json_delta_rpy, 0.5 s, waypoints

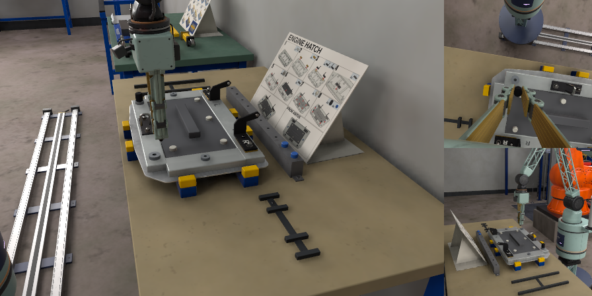R 563 42 137, 1 2 -100, -2 100 2, 21. Camera 468 -841 558, 24 84 -48, 96 -28 0

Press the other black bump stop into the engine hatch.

{"arm": {"position": {"x": -7.5, "y": -11.3, "z": -15.0}, "rotation": {"roll": -1.3, "pitch": 0.7, "yaw": -0.4}, "grip": 0.07}}
